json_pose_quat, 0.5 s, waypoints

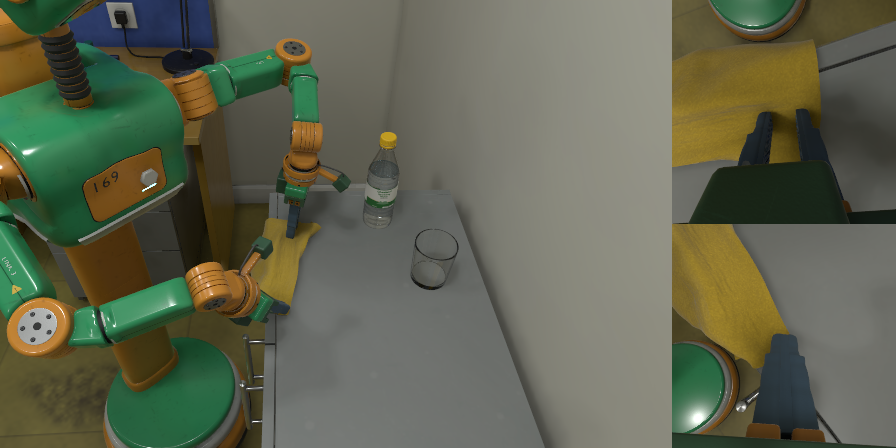R 365 100 17, -2 59 -80, 100 4 1, 0. L 236 259 15, -10 -7 -99, -53 85 -1, 20. Camera 761 -264 738, -45 57 -69, 76 65 5
{"right": {"position": [0.365, 0.100, 0.017], "rotation": [0.223, -0.657, -0.686, -0.218], "gripper": 0.000}, "left": {"position": [0.236, 0.259, 0.015], "rotation": [0.058, 0.276, -0.959, 0.020], "gripper": 0.020}}

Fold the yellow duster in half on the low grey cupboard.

{"right": {"position": [0.404, 0.096, 0.015], "rotation": [0.208, -0.667, -0.685, -0.207]}, "left": {"position": [0.276, 0.259, 0.012], "rotation": [-0.005, 0.276, -0.961, 0.000]}}
